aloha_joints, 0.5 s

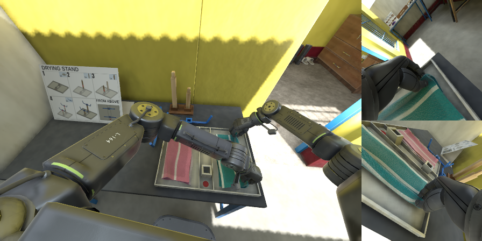R joints 66 36 -83 58 116 -67 -86, 562 -192 37, -1 1 -100, -9 100 1, 3, tips 15 34 103, 17 50 105, 3 50 105, -11 44 102, -23 46 92. L joints 72 -3 -108 90 58 -39 22, 341 -213 39, 0 0 -100, -9 100 0, 3, tips 13 -33 104, 18 -49 106, 4 -48 106, -11 -44 103, -24 -45 92. Torso joints 748. Base. Camera 130 12 614, 63 12 -77, 19 -98 0
[1.256, -0.057, -1.878, 1.571, 1.011, -0.679, 0.378, 0.04, 0.013, -0.033, 0.104, 0.018, -0.049, 0.106, 0.004, -0.048, 0.106, -0.011, -0.044, 0.103, -0.024, -0.045, 0.092, 1.148, 0.628, -1.441, 1.012, 2.025, -1.165, -1.501, 0.04, 0.015, 0.034, 0.103, 0.017, 0.050, 0.105, 0.003, 0.050, 0.105, -0.011, 0.044, 0.102, -0.023, 0.046, 0.092, 0.748, 0.000, 0.000, 0.000]

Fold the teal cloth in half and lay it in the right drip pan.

[1.213, -0.072, -1.858, 1.531, 0.995, -0.690, 0.346, 0.00, 0.014, -0.043, 0.101, 0.018, -0.041, 0.103, 0.004, -0.045, 0.104, -0.011, -0.042, 0.102, -0.023, -0.044, 0.092, 1.139, 0.621, -1.440, 0.979, 2.028, -1.170, -1.531, 0.00, 0.014, 0.040, 0.101, 0.017, 0.044, 0.103, 0.004, 0.047, 0.104, -0.011, 0.045, 0.102, -0.023, 0.047, 0.092, 0.748, 0.000, 0.000, 0.000]
